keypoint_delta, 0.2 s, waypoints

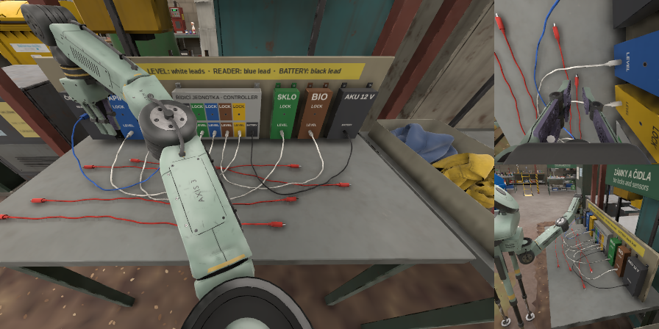R -433 261 470, -7 100 1, 16 0 99, 20. Base. Head 0 42. Camera 408, 0 67 74, 100 0 0

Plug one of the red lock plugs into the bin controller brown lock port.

R500540501499500500499500500 B500500500
